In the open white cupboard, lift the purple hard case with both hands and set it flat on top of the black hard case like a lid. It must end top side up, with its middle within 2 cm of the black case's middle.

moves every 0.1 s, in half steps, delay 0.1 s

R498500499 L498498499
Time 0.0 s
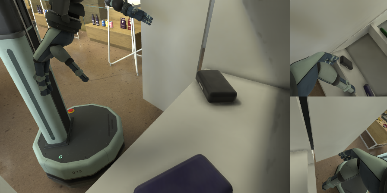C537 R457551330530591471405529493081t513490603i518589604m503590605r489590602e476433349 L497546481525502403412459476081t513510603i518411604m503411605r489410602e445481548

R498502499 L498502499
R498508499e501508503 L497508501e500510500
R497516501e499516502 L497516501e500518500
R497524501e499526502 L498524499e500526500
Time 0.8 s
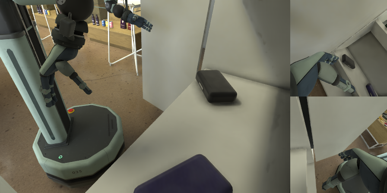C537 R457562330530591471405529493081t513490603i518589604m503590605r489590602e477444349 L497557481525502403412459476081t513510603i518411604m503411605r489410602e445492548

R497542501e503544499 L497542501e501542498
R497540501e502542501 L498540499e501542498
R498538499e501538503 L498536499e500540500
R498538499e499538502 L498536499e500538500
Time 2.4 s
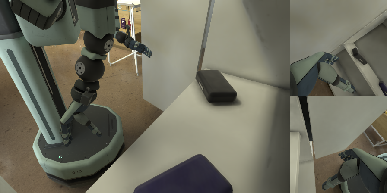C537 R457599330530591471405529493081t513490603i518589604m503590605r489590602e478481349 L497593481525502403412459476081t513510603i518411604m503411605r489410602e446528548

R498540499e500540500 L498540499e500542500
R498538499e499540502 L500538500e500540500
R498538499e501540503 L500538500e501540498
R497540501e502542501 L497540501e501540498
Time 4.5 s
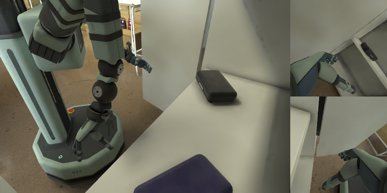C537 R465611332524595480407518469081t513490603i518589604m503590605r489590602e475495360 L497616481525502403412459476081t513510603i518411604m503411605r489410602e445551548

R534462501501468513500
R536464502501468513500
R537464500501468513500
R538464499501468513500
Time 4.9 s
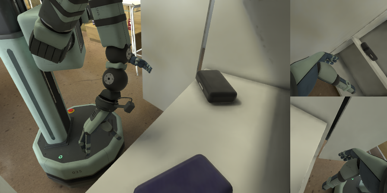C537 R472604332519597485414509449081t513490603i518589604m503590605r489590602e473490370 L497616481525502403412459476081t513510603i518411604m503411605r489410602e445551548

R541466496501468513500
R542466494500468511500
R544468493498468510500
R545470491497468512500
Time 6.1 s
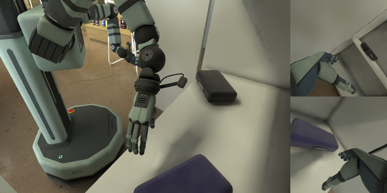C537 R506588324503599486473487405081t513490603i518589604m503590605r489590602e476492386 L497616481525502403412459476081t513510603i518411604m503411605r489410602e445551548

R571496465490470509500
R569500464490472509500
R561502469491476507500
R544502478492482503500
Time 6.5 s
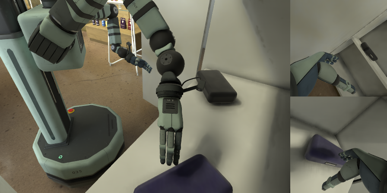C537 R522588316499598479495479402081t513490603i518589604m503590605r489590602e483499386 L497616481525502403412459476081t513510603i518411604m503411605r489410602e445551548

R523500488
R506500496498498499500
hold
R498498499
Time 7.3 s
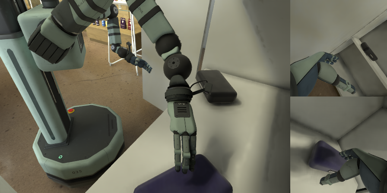C537 R525588315500597477499477403081t528504605i519594602m503603602r488603597e485501385 L497616481525502403412459476081t513510603i518411604m503411605r489410602e445551548

Rt506527499i501505497m500512493r498511493
Rt505522498i501505497m501512493r499511492
Rt506513497i501505497m501509494r499511491
Rt505508497i501505497m500506496r499510490
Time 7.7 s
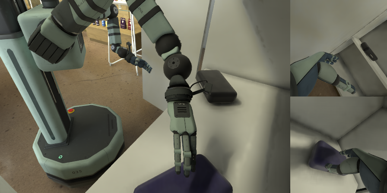C537 R525588315500597477499477403065t535528604i520596601m504616594r486615589e485501385 L497616481525502403412459476081t513510603i518411604m503411605r489410602e445551548

Rt505504498i500505497m500504498
Rt504503498i500505497m500503499
Rt503501499i500505497m500503499r500501499
Rt508500497i501505497m500503498
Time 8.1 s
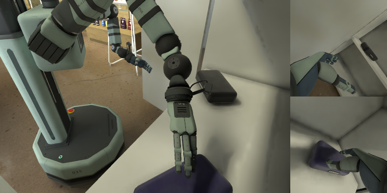C537 R525588315500597477499477403064t540533602i520598600m504621592r485622582e485501385 L497616481525502403412459476081t513510603i518411604m503411605r489410602e445551548

Rt517501493i501505497m500504498
Rt520502491i501505497m500504497
Rt519502489i500505497m500504497
Rt518503487i500505497m500504496
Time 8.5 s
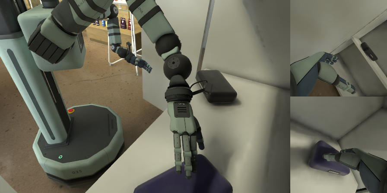C537 R525588315500597477499477403067t562534592i521603598m504626588r485622582e485501385 L497616481525502403412459476081t513510603i518411604m503411605r489410602e445551548

Rt517504485i500505496
Rt515506484i500505496
Rt512507483i501505496
Rt510509482
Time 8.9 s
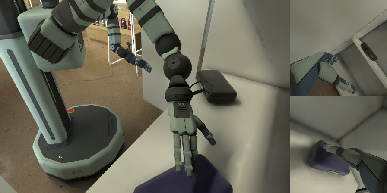C537 R525588315500597477499477403064t582541573i521606595m504629586r485622582e485501385 L497616481525502403412459476081t513510603i518411604m503411605r489410602e445551548

Rt506508485i501505496
R498508499t503506490i500505496 L501496492
R500526500 L506492481
R502540501i500504496 L509490473503502499500
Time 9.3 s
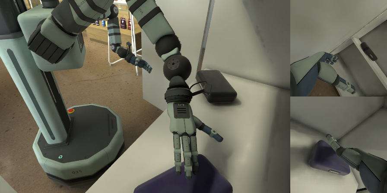C537 R525591315500597477499477403058t588549558i521611591m504629586r485622582e486503385 L497616479525502403412459476081t513510603i518411604m503411605r489410602e446551548

R504546502i501504496 L510490472
R503546503i501504496 L511488470503502499500
R501546503t501499500 L511488470
R501536513500496500500t502498499i500504496 L511488470502502501500
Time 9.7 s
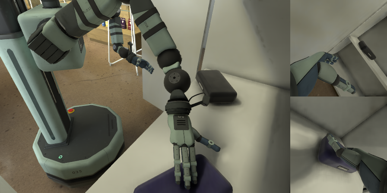C537 R526600315500597476498476403060t588549557i522616587m504629586r485622582e490510384 L500613472524504403411460477081t513510603i518411604m503411605r489410602e450550545

R501522533502492501500t502497499i500504495 L511488470502504501500
R502512546504488502500t502497499i501504495 L511488468
R502508551504486502500i502504495m500497504 L510488467503502499500
R502506551504486502500i503503495m500495506r500498502 L511488470503502499500
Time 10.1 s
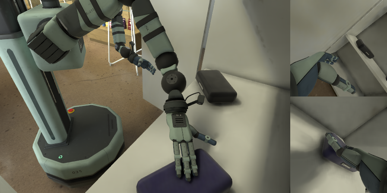C537 R526603325502597475507475403069t591546556i523623578m503632582r485623580e490510389 L503611465521505402411460479081t513510603i518411604m503411605r489410602e454548542

R502504551504486500500i503503495m500494507r499497504 L511488470
R501504553504486500500i501501498m501492509r499495506 L511488468502502501500
R500504550504486500500i499500499m501491510r499495507 L511488468503502499500
R502506551504486502500i499500500m502490510r500493507 L511488468503502499500
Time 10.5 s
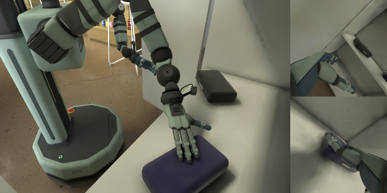C537 R527602334505597475515475404068t591546556i524623579m503630584r485622582e488508396 L505609459520506402410461479081t513510603i518411604m503411605r489410602e458546538

R501506553506486502500i499501499m502490510r500495505 L511488468502502501500
R501508553506486501500m503490510r500503496 L511488468502502501500
R502510551506486501500i499500500r501504495 L511488468503502499500
R502510551506484501500m503492509r501504495 L511488468503502499500
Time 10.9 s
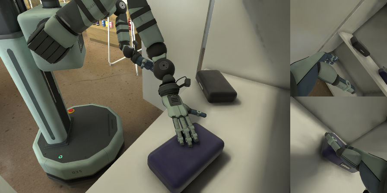C537 R528602345507597475525474407068t591546556i523623579m504629585r485622582e485506403 L508606452518507402410461480081t513510603i518411604m503411605r489410602e462544534

R500508552506484502500m502491509r501504495 L511488468503502499500
R500506552506484502500i500499501m501491509r500504495 L512488466503502499500
R502506551506486502500i500499501m500494507r499503495 L510488465502502501500
R502506551506486502500i500498502m499493508r499500500e491492505 L510486467502502501500
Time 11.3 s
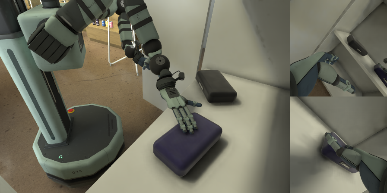C537 R528603356509597476535475410068t591546556i522622580m504630584r486625577e482505409 L510604445517509402410462481081t513510603i518411604m503411605r489410602e465542529

R500506550506484502500m499493508r499499501e494488493 L511486468503502499500
R500506550506484502500i500497503m499496504e496488490 L512488466504502500500
R502506551504484502500i501496504m500498502r499500500e495492496 L512488466
R502506551504486502500i501495505r500502497e496496500 L511488468502502501500
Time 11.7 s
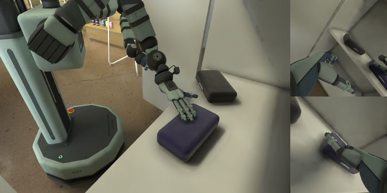C537 R529603366512597478545475414068t591546556i522621580m503631583r485623580e480503409 L513601437515511402409462482081t513510603i518411604m503411605r489410602e468539523

R502506551506486502500i502494506m501495505r500503495e499494497 L511488468503504499500
R501494539506488502500i502494507m502493507r500503495e494488493 L512488466
R499476523i502495506m503491510r500502497e485476489 L511488468503502499500
R498462510r500501499 L509488469502502501500
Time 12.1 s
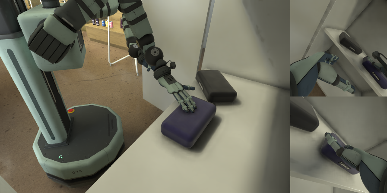C537 R529600374513597480551476417064t591546556i524617585m505626588r485624579e478501409 L516599430513512402409463483081t513510603i518411604m503411605r489410602e471536518

R499452502i500501500m501497504 L509488469502502501500
R498450499i499503497m499503497r500499500 L511488470503502499500
R498450499i498503496m498505494r500499501 L510488472503502499500
R500462500i499502497m498505495r500497503 L507490479
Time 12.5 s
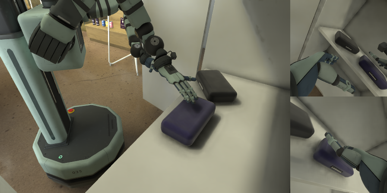C537 R529590375512597481551477417064t591546556i523619583m505626589r485623579e472493407 L518597424511514402408463484081t513510603i518411604m503411605r489410602e473534513

R497482501m499503497 L502496490
Ri500501499 L499500497
hold
hold
hold
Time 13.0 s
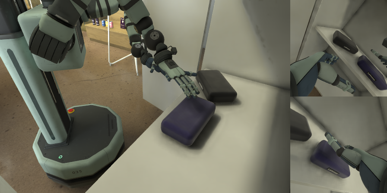C537 R529588375512597481551477417066t591546556i523620581m504629586r485621582e470492406 L519596422511514402408463484081t513510603i518411604m503411605r489410602e473534511

hold
L497498501
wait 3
R494496482502500490500t494482519i496480517m500466517r504473519 L498502484501494494500
R490494463504502480500t477465536i495472522m500463519 L498506469502486486500
R487490449509504473500t452456541r503480513 L502506455503484482500
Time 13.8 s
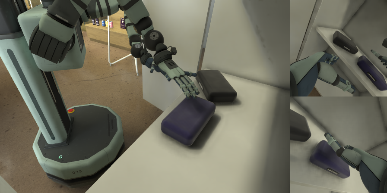C537 R529587372517597481550475417062t588536567i520611591m504610599r487608594e470491404 L518597420515514402408466481081t513510603i518411604m503411605r489410602e474536508

R485488444513506469500t433461528m500488503r501488505 L507502449503482482500
R485486444518508468500t448476512i499492503 L508498449503484484500
R487486449520510469500t470488502 L510494452504488486500
R489486454521510472500 L515492454505492489500
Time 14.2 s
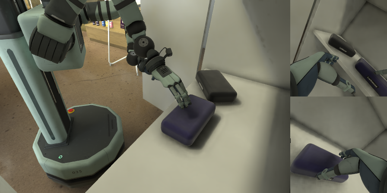C537 R527585360538592491540475412081t522492604i517589604m504590605r489591602e469487394 L521597409528514405407479469081t513510603i518411604m503411605r489410602e477542497

R489488459522512474500t493499499 L516490457503496493500
R490490463524514475500 L517486459504500495500
R489492469525514476500t497501500 L517486464
R489492474525514478500 L519484467504504500500
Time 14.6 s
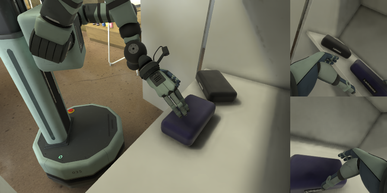C537 R526582352555583502527485405081t513489603i517586605m504590605r489590602e468485382 L525595400531515406407485467081t513510603i518411604m503411605r489410602e478543490

R490494476526516480500 L520482467504506502500
R489496480526516480500 L521482470503508503500
R488498482526518480500 L522482473505510504500
R487500486527518483500 L524482475504512506500
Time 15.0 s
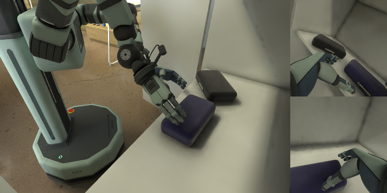C537 R524581347568572510513501401081t513490603i517586605m504590605r489590602e465484372 L530592392526518405406484471081t513510603i518411604m503411605r489410602e478543488

R485502489527518483500 L522482474503514508500
R486506492527520483500 L522480474503516508500
R485506494526522485500 L525480478503516508500
R484508496525522487500 L526482479503516508500
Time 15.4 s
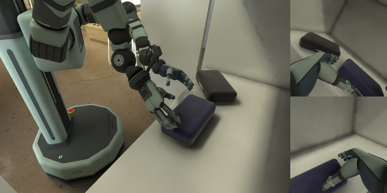C537 R522582344580559512498523403081t513490603i517586605m504590605r489590602e463484366 L536587386513522403404478482081t513510603i518411604m503411605r489410602e478541484

R484510497524520489500 L524484480503516508500
R487510501522516490500 L520486484501514507500
R488506502515512491500 L513490490501510507500
R493502501506508496500 L506494496
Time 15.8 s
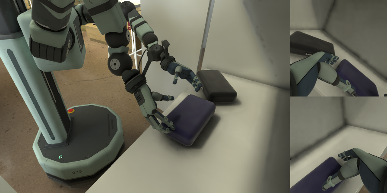C537 R519584343585551511488539409081t513490603i517586605m504590605r489590602e463485363 L540585382501524403404473492081t513510603i518411604m503411605r489410602e478540480

L500496500500502500500
R497498501500500500500
L499498502
hold
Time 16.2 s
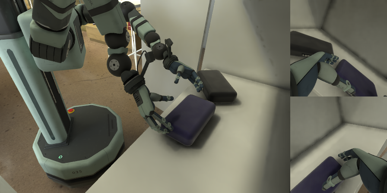C537 R519584343586551510487540409081t513490603i517586605m504590605r489590602e464485364 L540585382500524403404472493081t513510603i518411604m503411605r489410602e478540480

hold
R499498502
hold
R499498502
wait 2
R503508499 L498510499
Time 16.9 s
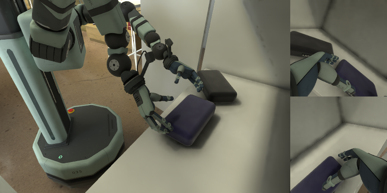C537 R519584343586551510487540409081t513490603i517586605m504590605r489590602e464485364 L540585382500524403404472493081t513510603i518411604m503411605r489410602e478541480

R504518495 L501522494
R507526494 L504530491
R509528495 L504532491500498500500
R513526499500498500500 L501526487
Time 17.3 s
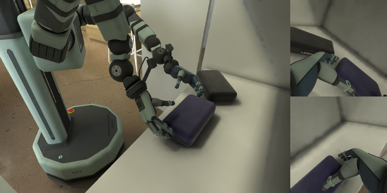C537 R521590342586551510487540409081t513490603i517587605m504590605r489590602e470490363 L541591380501524403404472492081t513510603i518411604m503411605r489410602e478546477

R516520504 L497520481
R517510511 L492512479
R515502517 L486504481
R513500516 L487498486
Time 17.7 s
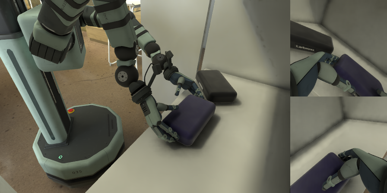C537 R525593344585551511488540409081t513490603i517588604m504590605r489590602e474493365 L540595376501524403404472492081t513510603i518410604m503410605r489410602e477549473

R509498515 L486498487
R506498511i500499500 L488498488
Rm499497501 Li500503501m500504501
Ri500497501m499495501 L489498491i500504502
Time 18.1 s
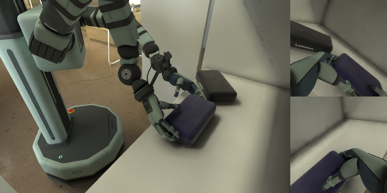C537 R526593345585551510487539409081t513490603i518592603m504593604r489591602e475493367 L540594375503525403404473490081t513510603i518407603m503407604r489408602e477548472

Ri500496502m499495502 Li500505502m500506502r500502501
R503498508i500495502m499494502 Li500506502m500507502
R503490508m499493502 L489490491i500506502m500508502r500503501
R503480508i500494502r501497501 L489480491i500507503
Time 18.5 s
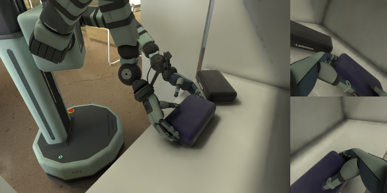C537 R526592345585552510487539409081t513490603i518592603m503593605r489592602e475492367 L540594375503525403404473490081t513510603i518408603m503407605r489409602e477548472

R503468508i500493502m500492501e474480489 L489468491m500508502
R503460508i500493503m500491502e466476488 L489460491m500508502
R503454508i500492503e458472491 L489454491i500506502m500508501
R504452510m500491502r500497501e455472494 L487452490i500506502
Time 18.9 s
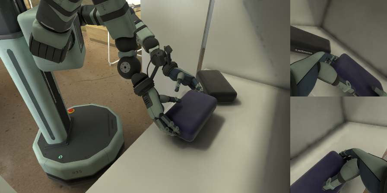C537 R525585345585552509486539409081t512490603i518592603m503593605r490591602e467487366 L540587375503525403404473490081t513510603i518411604m503409605r489411602e477542474

R504454510i500491503m500490501 L487454490m501508501
R505462509m500490501r500497501 L487462490
R505478509i501491503m500490501 L488478488
R505490509m500490502
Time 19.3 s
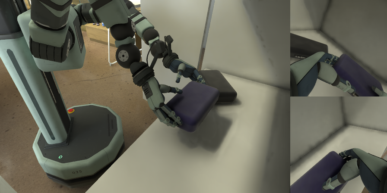C537 R525578345585552509486539409081t512490603i518590604m503591605r489590602e460483366 L540579376504525403404473489081t513510603i518411604m503410605r489411603e477538475

hold
Ri500491503m500490502 Lr500500499
R506494511r501498500 L487494490m500507502
R517480522503494497500m500490501 L492480503497502501500r501499500
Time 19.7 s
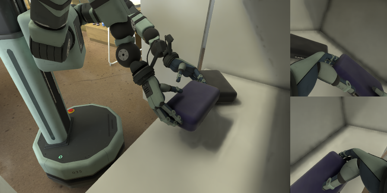C537 R526577345585552509486539409081t512490603i518589604m503590605r490589602e460482366 L540579376504525403404473489081t513511603i517411604m503410605r489411602e477537475

R530468537503488497500m500490501 L498468521497498501500r500499500
R546470554502480496500 L506470542497492501500
R561480567502474496500r500499500 L514482558497486503500
R568488575503470499500 L520490565495484502500i501505502
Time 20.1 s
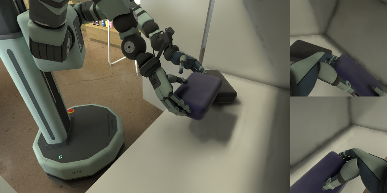C537 R534573354584551519497539408081t512490603i518589604m504590605r490589602e459481368 L545574387514524404406472480081t513511603i517411604m503410605r489410602e477533483

R572494576503468499500 L521494568496484500500m501508501
R574496577503468497500 L521494568497482501500
R572496576503466497500r499500500 L522496566497480501500
R572496576503464497500r500501500 L522496561496478500500
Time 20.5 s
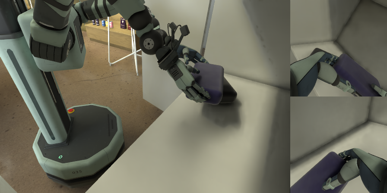C537 R551572371576552539520539410081t512490603i518588605m504589605r489589602e465485368 L553574406532523408412472462081t513511603i518411604m504411605r489410602e476531492

R575496575503464499500r500501500 L523498560495476502500
R572498570503464499500r500501500 L521498552495478502500e500510522
R570500565503464499500 L520498545496478500500
R560506554503468499500m499492501 L514506534496480498500i500504501
